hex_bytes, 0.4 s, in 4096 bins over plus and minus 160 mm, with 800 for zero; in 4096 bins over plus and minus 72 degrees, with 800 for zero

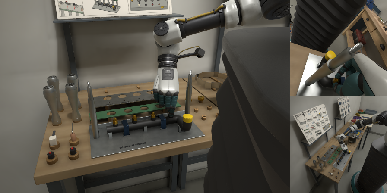R 76 338 582, 0 100 0, -11 0 -99, 3, tips 13 34 123, 16 58 125, 7 45 63, -10 43 56, -22 41 51. Base. Camera 393, -1 44 90, 100 2 0

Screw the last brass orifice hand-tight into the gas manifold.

8008008007FB7FD808E9B7DE72E8337EC8BB82F8008008008017EC804800800800800800800
